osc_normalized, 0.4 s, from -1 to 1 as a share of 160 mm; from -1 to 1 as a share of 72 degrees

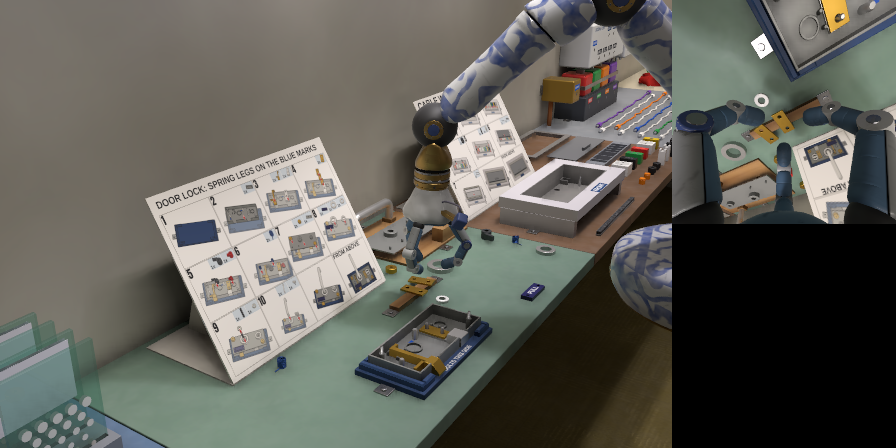R 517 198 895, 2 3 -100, 94 35 3, 46, tips 0 -31 132, 27 15 133, -27 15 133. Base. Camera 143 1299 1426, 42 -83 -36, -90 -44 -2

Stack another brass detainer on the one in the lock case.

[0.132, -0.236, -0.003, -0.023, 0.000, 0.583, 0.36, 0.000, 0.000, 0.000, 0.000, 0.000, 0.000, 0.000, 0.000, 0.000, 0.000, 0.000, 0.000]
